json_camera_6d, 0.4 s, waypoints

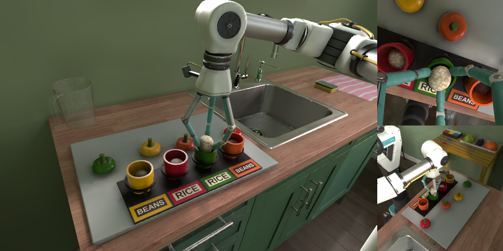R 47 43 597, -6 85 53, 93 -14 33, 36, tips 0 -24 199, 22 12 199, -21 13 199. Camera 444, 6 -85 -53
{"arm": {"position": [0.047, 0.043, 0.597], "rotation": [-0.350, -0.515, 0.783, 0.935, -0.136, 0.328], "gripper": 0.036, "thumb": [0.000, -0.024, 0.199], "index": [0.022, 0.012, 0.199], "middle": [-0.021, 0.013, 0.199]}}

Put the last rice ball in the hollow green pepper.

{"arm": {"position": [0.047, 0.046, 0.598], "rotation": [-0.349, -0.516, 0.782, 0.935, -0.136, 0.328], "gripper": 0.021, "thumb": [0.000, -0.020, 0.198], "index": [0.015, 0.010, 0.197], "middle": [-0.015, 0.009, 0.198]}}
